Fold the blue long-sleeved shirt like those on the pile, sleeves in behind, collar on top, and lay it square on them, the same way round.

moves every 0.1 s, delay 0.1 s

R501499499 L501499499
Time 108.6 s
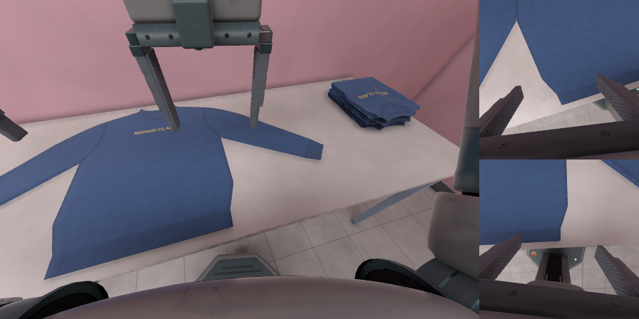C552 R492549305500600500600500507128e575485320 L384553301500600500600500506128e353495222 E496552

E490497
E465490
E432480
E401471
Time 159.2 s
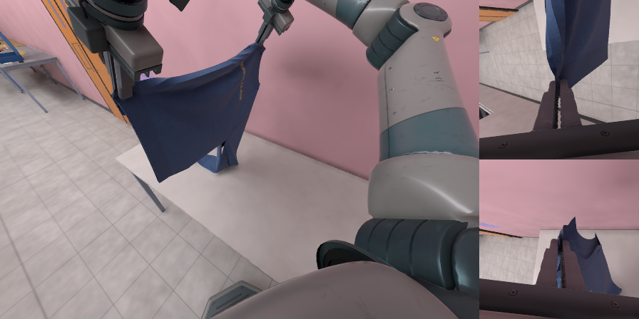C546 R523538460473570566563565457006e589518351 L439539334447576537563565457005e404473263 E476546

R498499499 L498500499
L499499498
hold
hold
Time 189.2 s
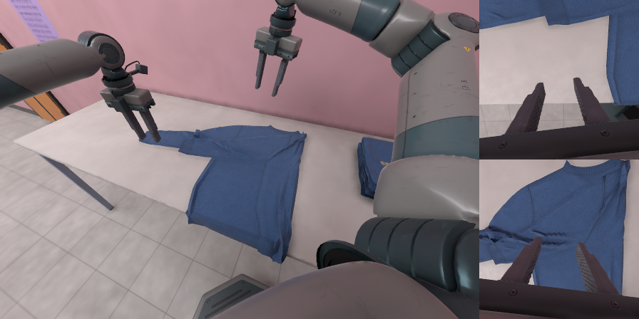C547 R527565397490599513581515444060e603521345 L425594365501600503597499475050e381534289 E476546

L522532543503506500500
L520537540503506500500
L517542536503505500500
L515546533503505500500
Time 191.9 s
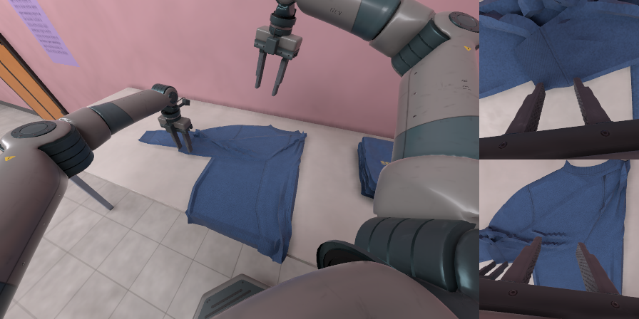C547 R527564397490599513581515444060e603521345 L437632390502600504593500462050e408556306 E476546

L499511498499500501500
L499506498
L500502498
hold
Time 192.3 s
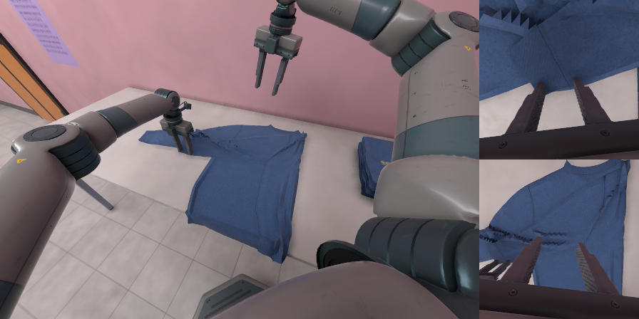C547 R527564397490599513581515444060e603521345 L437636390501600503593500462050e410559307 E476546

hold
hold
L502500497500500499490
L504500496500500499490
L506500496500500499490
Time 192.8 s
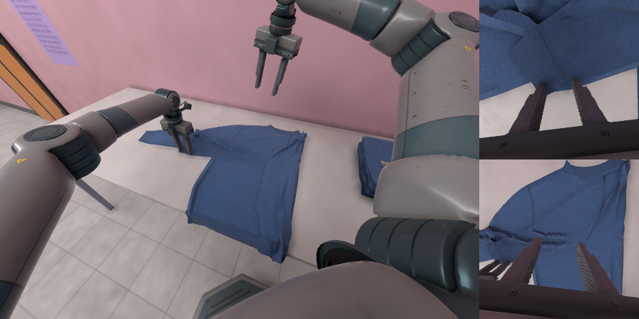C547 R527564397490599513581515444060e603521345 L437636390501600503593500462040e410559307 E476546

L507500496500500500490
L508501495500500500490
L508501495500500500490
L507500495500500500490
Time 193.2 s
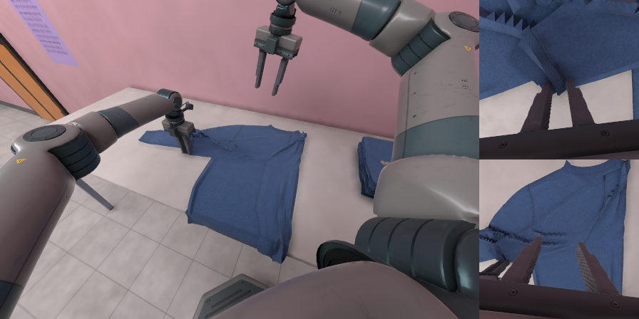C547 R527564397490599513581515444060e603521345 L440636389501600503593501462020e410559307 E476546

L506500495500500499490
L505500496500500499492
L503500497500500499495
hold
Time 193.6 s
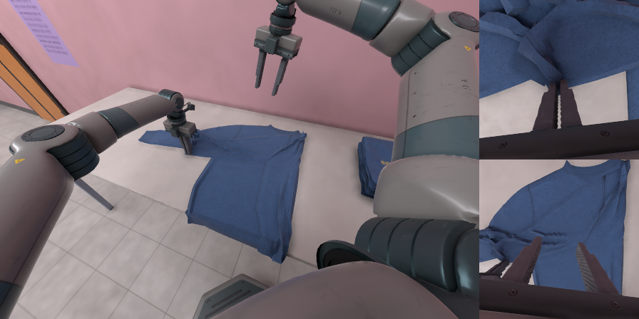C547 R527564397490599513581515444060e603521345 L441636388501600503593500463004e409559307 E476546

hold
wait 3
L503492496
L507483494499501500500
L511470490499503500500
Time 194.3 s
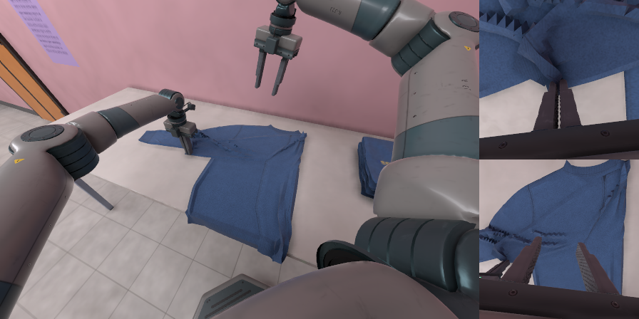C547 R527564397490599513581515444060e603521345 L443634387501600503593500462004e409558307 E476546

L515461487499505501500e501477500
L517456484499507501500e500473499
L519455483499509501500e502473500
L519457481499511500500e501477500
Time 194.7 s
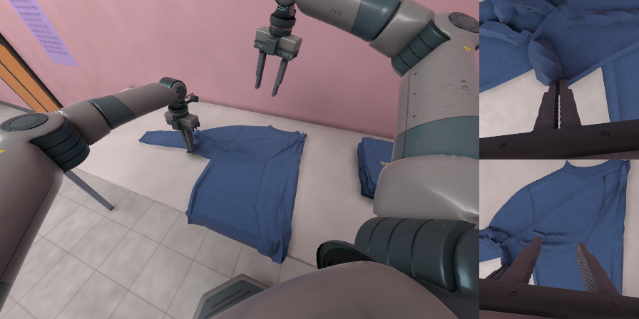C547 R527564397490599513581515444060e603521345 L448621383500600502590501455004e408549306 E476546

L520457480499512500500e501476499
L520458479499514500500e502477499
L522460478499515500500e504477499
L524461476499516500500
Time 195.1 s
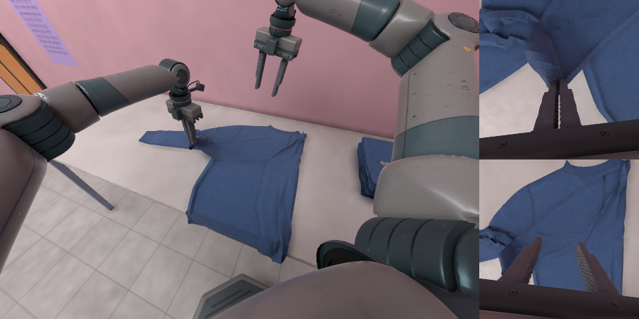C547 R527565397490599513581515444060e603521345 L454609377500600501583501444004e407543305 E476546

L526463475499516500500
L526464474499516500500
L527465474499515500500
L528466474499515500500
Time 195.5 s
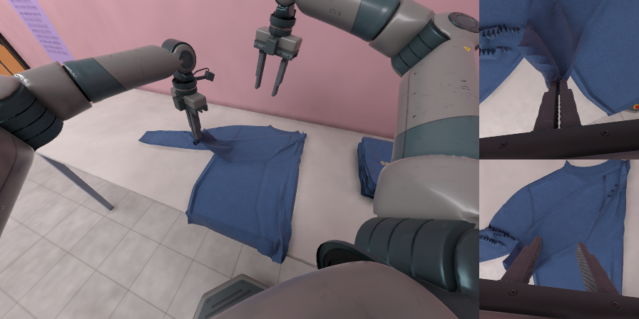C547 R527564397490599513581515444060e603521345 L464595368500600501569501428004e408534304 E476546

L529467473499515500500
L529469473500516500500
L530470472500516500500e511482499
L531473470500516500500e513483500
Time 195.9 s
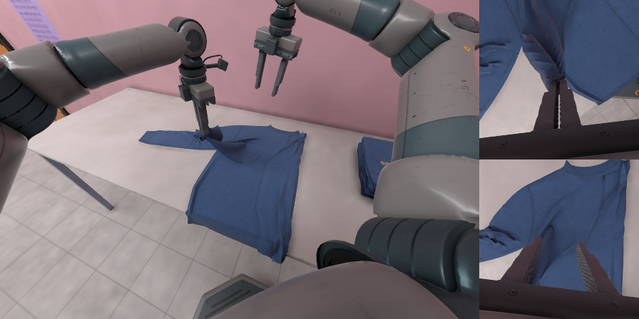C547 R527565397490599513581515444060e603521345 L475584360500600501555501416004e411527304 E476546

L532476468499517500500e514484500
L534483467499517500500
L534488466499518499500
L535494464499518499500
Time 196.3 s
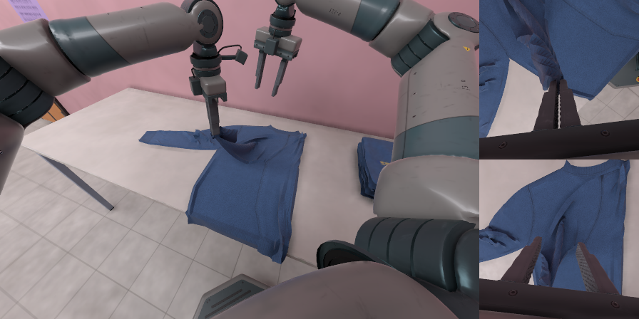C547 R527565397490599513581515444060e603521346 L485578351499600500539501408004e414523304 E476546

L535497463499518499500
L534500462499517500500
L534501461498517500500
L532503461498516500500e520500505
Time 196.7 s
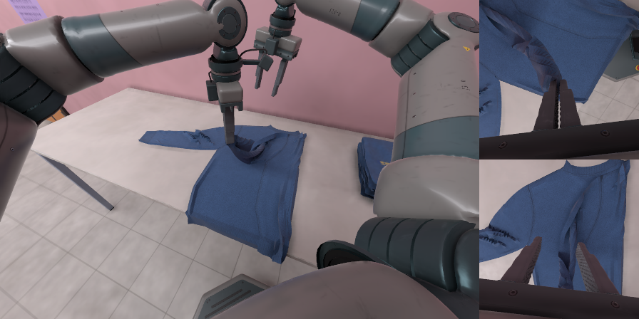C547 R527565397490599513581515444060e603521346 L498577337500600500516500401004e421522305 E476546

L532505461497516500500e521501505
L531507461497516500500
L530509461497515500500
L524509467498513500500
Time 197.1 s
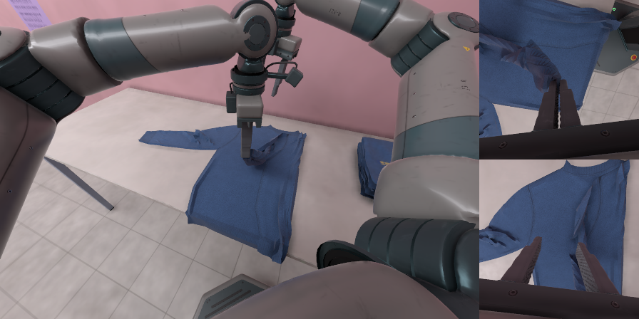C547 R527565397490599513581515444060e603521346 L509580324499600497498497400004e428523307 E476546

L518507475499509500500
L510504486499505500500
hold
L500500497499501500500
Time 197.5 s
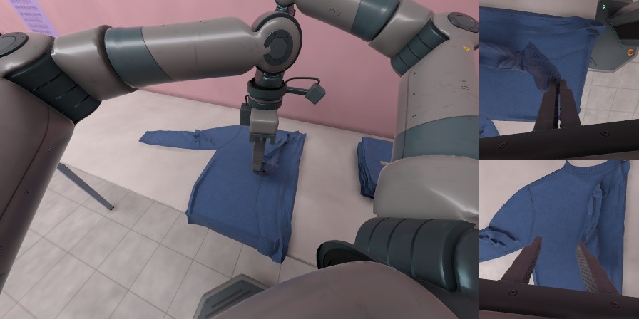C547 R527565397490599513581515444060e603521346 L514582318498600496489496401004e432524308 E476546

L499499498
hold
hold
hold
